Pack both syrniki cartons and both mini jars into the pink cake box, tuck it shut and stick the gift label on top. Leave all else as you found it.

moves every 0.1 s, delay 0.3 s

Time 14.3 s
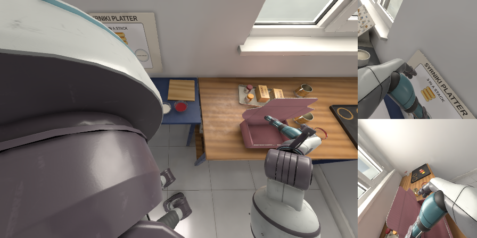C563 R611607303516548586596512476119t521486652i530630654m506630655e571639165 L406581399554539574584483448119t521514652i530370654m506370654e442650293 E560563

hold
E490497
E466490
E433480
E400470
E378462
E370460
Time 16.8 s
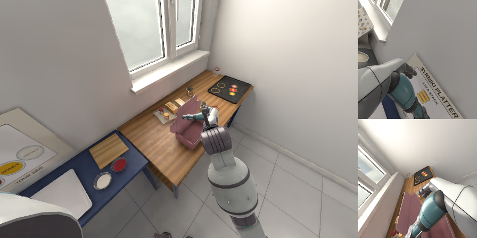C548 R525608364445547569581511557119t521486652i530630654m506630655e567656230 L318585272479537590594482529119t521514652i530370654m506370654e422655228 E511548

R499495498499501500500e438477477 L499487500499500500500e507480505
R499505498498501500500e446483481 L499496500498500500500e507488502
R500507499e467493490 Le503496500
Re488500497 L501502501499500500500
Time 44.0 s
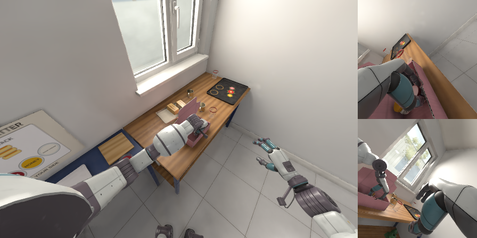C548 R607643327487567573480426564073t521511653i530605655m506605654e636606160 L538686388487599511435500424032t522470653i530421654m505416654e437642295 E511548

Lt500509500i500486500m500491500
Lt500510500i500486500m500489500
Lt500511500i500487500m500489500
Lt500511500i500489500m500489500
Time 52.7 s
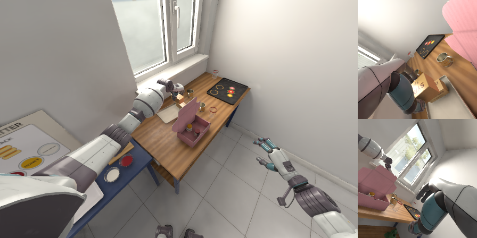C548 R607643327487567573480426564073t521511653i530605655m506605654e636606160 L502651456493595531429517431051t521481653i530411655m505409654e430615325 E511548

L542465493500499501500
L543467490500498501500
L543469487
L543472483500499500500
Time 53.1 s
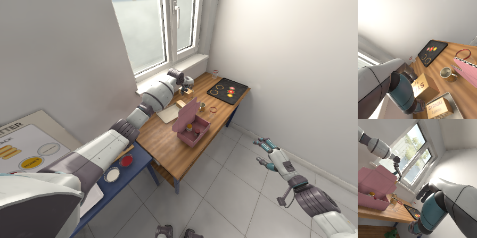C548 R607643327487567573480426564073t521511653i530605655m506605654e636606160 L519636454492595531431517430051t521481653i530411655m505409654e441611330 E511548

L543475480500499500500
L543480475500499500500
L542486470500499500500
L538496464500499500500
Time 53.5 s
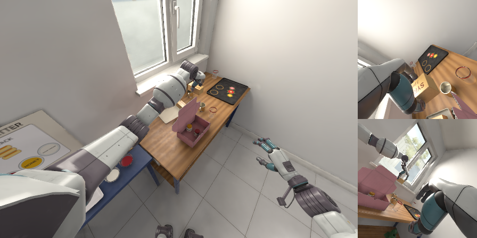C548 R607643327487567573480426564073t521511653i530605655m506605654e636606160 L538624448491595531432517428051t522481653i530411655m505409654e452609332 E511548

L533505460500499500500
L523515458500499500500e503519484
L515525457500499500500e487516488
L504532460500499500500e480518486
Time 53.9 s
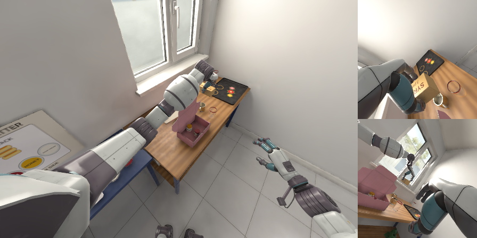C548 R607643327487567573480426564073t521511653i530605655m506605654e636606160 L554622433491595531434517427051t521481653i530411655m505409654e460613328 E511548

L497538463500499500500e481524480
L491542467499499500500
L486543471
L481543475
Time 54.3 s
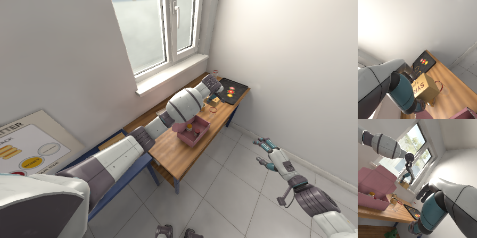C548 R608643327487567573480426564073t521511653i530605655m506605654e636606160 L558635416490595531435518426051t522481653i530411655m505409654e454622321 E511548

L478543479500499500500
L476540484
L478535487e482517476
L484524492e490512482
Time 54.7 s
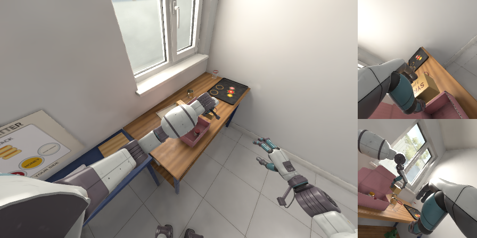C548 R607643327487567573480426564073t521511653i530605655m506605654e636606160 L550653405490595531436518425051t522481653i530411655m505409654e444632310 E511548

L492514495
L497504499
L499502499499499501500
hold
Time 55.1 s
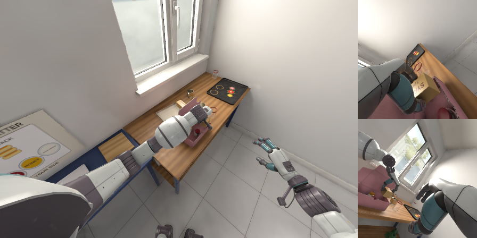C548 R608643327487567573480426564073t521511653i530605655m506605654e636606161 L544664401490595531436518425051t522481653i530411655m505409654e439638302 E511548

hold
L493510506502500498500
L487519511503500497500
L486526510503500498500
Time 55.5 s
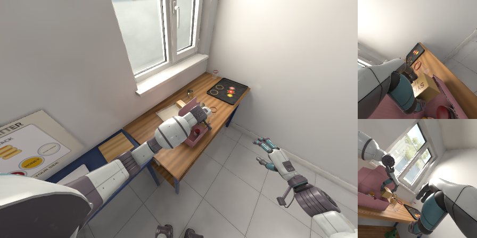C548 R607643327487567573480426564073t521511653i530605655m506605654e636606161 L543665401489595530436517425051t522481653i530411655m505409654e439638302 E511548

L490523507502500498500
L494525503
L497525500
L499522499501500500500
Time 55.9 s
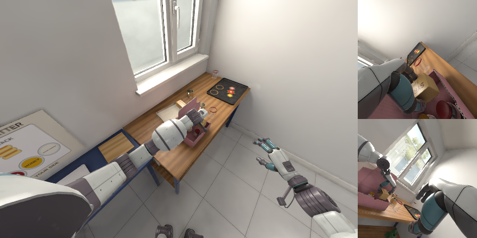C548 R608643327487567573480426564073t521511653i530605655m506605654e636606160 L539674405492594533437521425051t522481653i530411655m505409654e435640298 E511548

L500518500t500477496m501508498
L499516500
L499514500
L500509499
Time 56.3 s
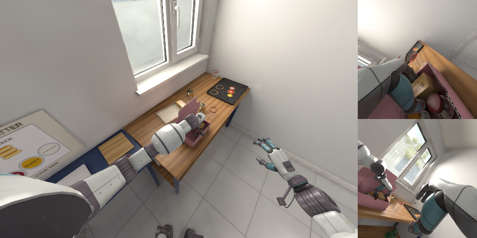C548 R607643327487567573480426564073t521511653i530605655m506605654e636606161 L538684405493594534437522425051t521481653i530411655m506409654e436641296 E511548

hold
L500500500
hold
R501500501499499499500 Lt500483498i500511498m500506499
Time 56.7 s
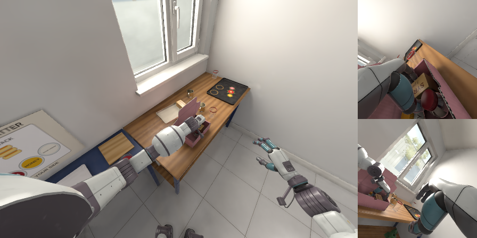C548 R608643327487567573480426564073t521511653i530605655m506605654e636606161 L538688405493594534437522425051t521481653i530411655m506409655e436642294 E511548

R507497508498494495500 L500501500t500494500i500504500m500502500
R513495515496489491500 Lt500501500i500499500m500499500
R517494519495487489500
R517495519494486488500 Li500499500
R516493519494486488500 Lt500501500m500498500
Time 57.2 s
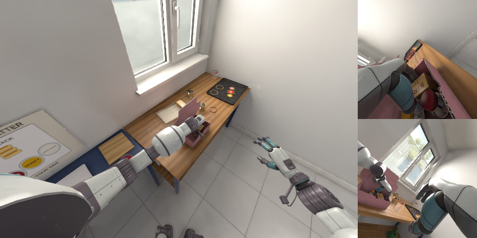C548 R610642330486570570469429564074t521511653i530605655m506605654e647598168 L538688406493594534437522426053t521482653i530410655m506408655e437642295 E511548

R515492519495487489500 Lt500502500i500497500m500496500
R513494516495489491500 Lt500505500i500496500m500495500
R511495513496491492500e517464532 L500500501m500494500
R510496511497492492500e511474526 Lt500502500
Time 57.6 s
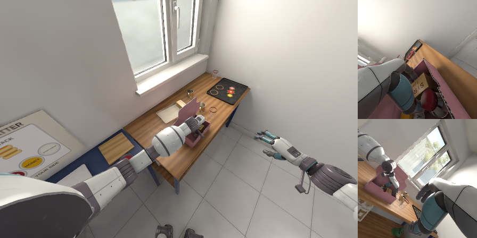C548 R617640338486577562446441560074t521511653i530605655m506605654e665574187 L537688405493594534437523426056t520484653i530408655m506407655e436642294 E511548

R509496510497492493500e508481522 L500493500t500499500
R509495510497493494500e506486519 L500484500i500501500e496496506
R508497509497493495500e503493515 L500479499t500497500m500498500e495495507
R507496508497494495500e502498511 L501472499t500498500m500501500e496495507
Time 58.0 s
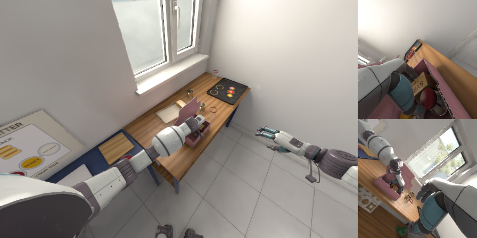C548 R621638343487581557432451555074t521511653i530605655m506605654e670562199 L537687405493594534437522426063t520487653i530404655m506403655e436642294 E511548

R505499505497496496500e501500508 L504468495i500499500m500500499e499496506
R504499503499497497500 L503463491501500499500t501498500i500497500e495498503
L496462484503500496500
R499501499499500500500 L484473473504501493500t501498500
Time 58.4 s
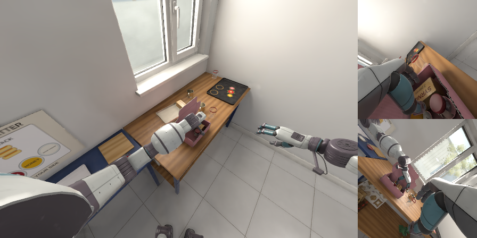C548 R624637345489585552424459551074t521511653i530605655m506605654e671560204 L538676404493594534437522426061t521485653i530405655m506402655e434640297 E511548

L472479466506501489500m500500501
R499498500 L464484461508501487500t500499500
L461487459509501487500
L462487459509502487500
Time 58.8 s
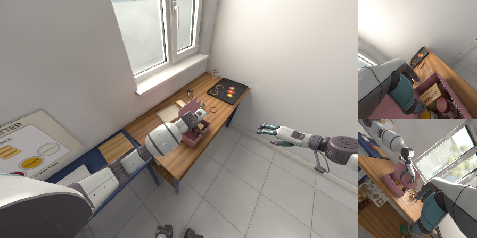C548 R624637346489585552424460550074t521511653i530605655m506605654e671560204 L533662394502591540439533428061t521483653i530402655m506401654e423643289 E511548

L463487460509502487500
L463487460509501487500
L463487459508501487500
L462488459509502487500
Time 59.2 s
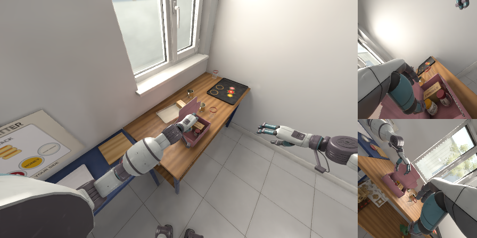C548 R625637346489585552424460550074t521511653i530605655m506605654e671560204 L518656377520583552446554435061t521483653i530402655m506401655e402645264 E511548

L462488460509502487500
L464489461509501487500
L468489465508501488500
L474493472507501491500
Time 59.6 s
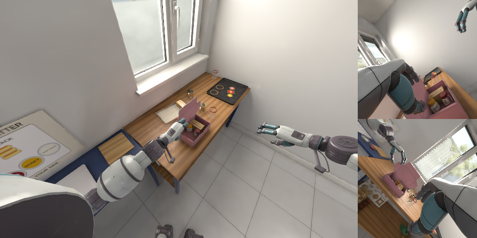C548 R625637346489585552424460550074t521511653i530605655m506605654e671560204 L503649360537570561456571444061t521483653i530402655m506401655e388643235 E511548

L483496482505500494500
L491499491502500496500
hold
L499501500
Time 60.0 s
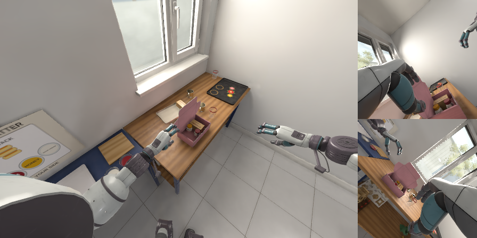C548 R625637346489585552424460550074t521511653i530605655m506605654e671560205 L492645349546558567466581453061t521483653i530402655m506401655e386639212 E511548

hold
hold
hold
B500498502
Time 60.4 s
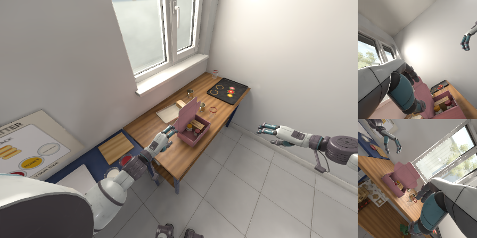C548 R625637346489585552423460550074t521511653i530605655m506605654e671560204 L491645348547557567467582453061t521483653i530402655m506401655e386639210 E511548

B501495506
B502492509
B502489512
B502486514
B502483517
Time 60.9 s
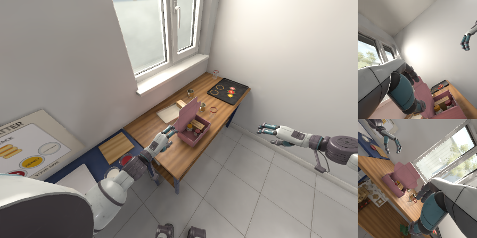C548 R625637346489585552423460550074t521511653i530605655m506605654e672560205 L492645348547557567467582453061t521483653i530402655m506401655e388639210 E511548

B503481520
B504479523
B505477525
B505474528
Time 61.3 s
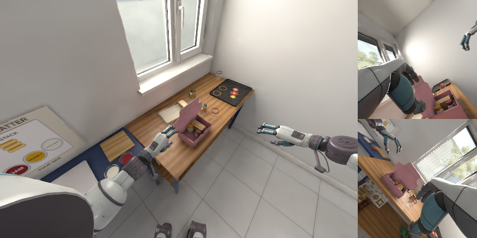C548 R625637346489585552423460550074t521511653i530605655m506605654e672560206 L492645348547557567467582453061t521483653i530402655m506401655e388639209 E511548

B505472530
B505470532
B506468534
B506466536
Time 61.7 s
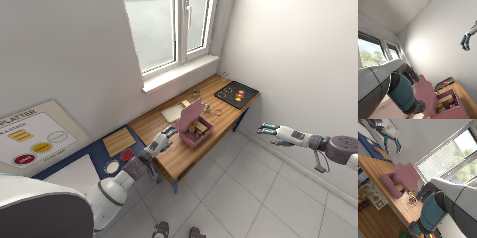C548 R625637346489585552423460550074t521511653i530605655m506605654e673560206 L492645347547558567467582453061t521483653i530402655m506401655e388639209 E511548

B507465538
B507464539
B507462540
B507461541
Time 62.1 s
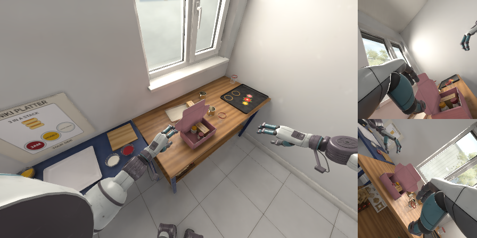C548 R625637346489585552423460550074t521511653i530605655m506605654e673560207 L491645348547558567467582453061t521483653i530402655m506401655e389639209 E511548

B508461542
B508461543
B508460544
B508460544
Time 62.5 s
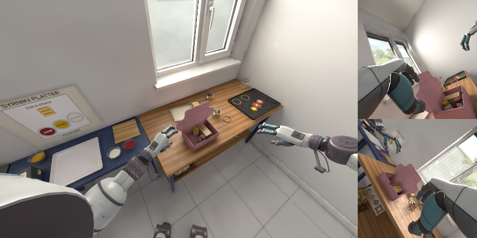C548 R625637346489585552423460550074t521511653i530605655m506605654e673560207 L491645348547557567467582453061t521483653i530402655m506401655e389639209 E511548

B508460543
B507460542
B507460542
B508461542
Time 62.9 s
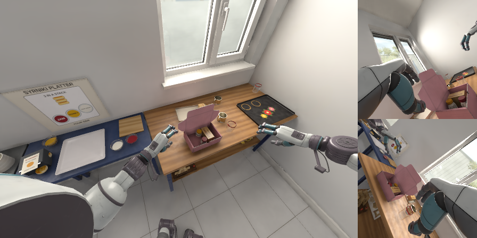C548 R625637346489585552423460550074t521511653i530605655m506605654e673560207 L491645348547558567467582453061t521483653i530402655m506401655e389639208 E511548

B508462541
B507463540
B507464539
B506466537
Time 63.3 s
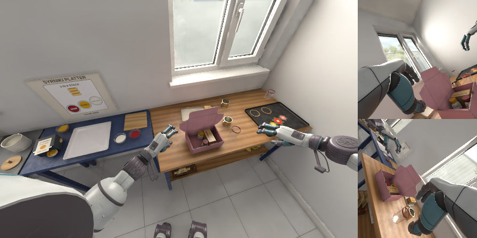C548 R624637346489585552423460550074t521511653i530605655m506605654e673560207 L491645348547558567467582453061t521483653i530402655m506401655e389639209 E511548

B506467535
B506469533
B505471531
B505473529
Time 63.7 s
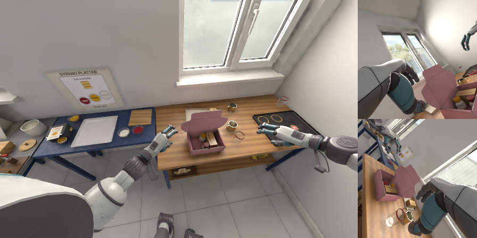C548 R624637346489585552423460550074t521511653i530605655m506605654e673560207 L491645348547558567467582453061t521483653i530402655m506401655e388639209 E511548

B505475527
B504477524
B503480522
B503483519
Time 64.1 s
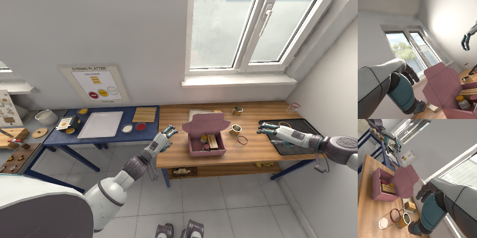C548 R624637346489585552423460550074t521511653i530605655m506605654e672560206 L491645348547558567467582453061t521483653i530402655m506401655e388639209 E511548

B503485516
B502487513
B501490510
B501494507
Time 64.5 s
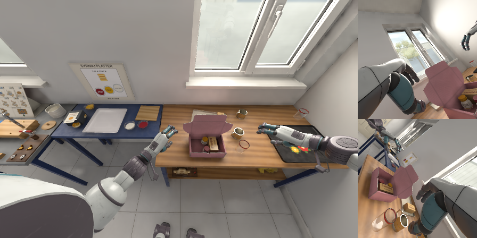C548 R624637346489585552424460550074t521511653i530605655m506605654e672560205 L491645348547558567467582453061t521483653i530402655m506401655e387639210 E511548

B501497504
hold
hold
hold
